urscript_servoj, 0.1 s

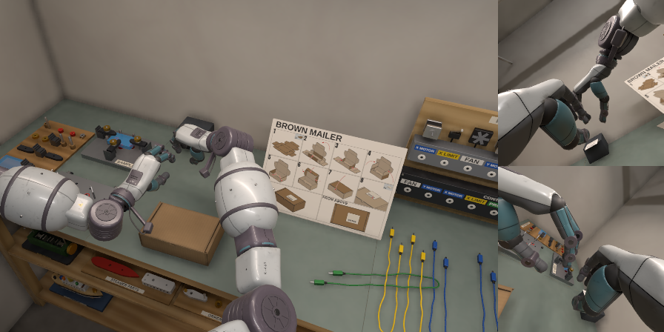R joints 89 25 -52 69 94 -52 -52, 925 6 204, 30 34 -89, 24 88 42, 34, tips 21 31 153, 30 85 154, 6 85 154. L joints 108 35 -107 111 -19 -78 108, 834 25 215, 83 -2 -55, -55 1 -84, 30, tips 22 -33 153, 30 -83 155, 5 -83 154. Torso joints 473. Base. Camera 111 -475 1009, 70 24 -68, 35 -94 3
servoj([1.5471, 0.4303, -0.9109, 1.2118, 1.6475, -0.9072, -0.9002]) # right
rq_move(182) # right
set_thumb([0.021, 0.031, 0.153]) # right
set_index([0.030, 0.085, 0.154]) # right
set_middle([0.006, 0.085, 0.154]) # right
servoj([1.8774, 0.6120, -1.8612, 1.9303, -0.3388, -1.3681, 1.8875]) # left
rq_move(191) # left
set_thumb([0.022, -0.033, 0.153]) # left
set_index([0.030, -0.083, 0.155]) # left
set_middle([0.005, -0.083, 0.154]) # left
set_torso([0.473])
set_base([0.000, 0.000, 0.0000])

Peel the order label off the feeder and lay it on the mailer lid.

servoj([1.5483, 0.4259, -0.9110, 1.2025, 1.6499, -0.9102, -0.9051]) # right
set_thumb([0.022, 0.031, 0.153]) # right
servoj([1.8766, 0.6112, -1.8613, 1.9252, -0.3381, -1.3636, 1.8892]) # left
set_index([0.030, -0.084, 0.154]) # left
set_middle([0.005, -0.084, 0.154]) # left
set_base([0.041, 0.016, 0.0030])
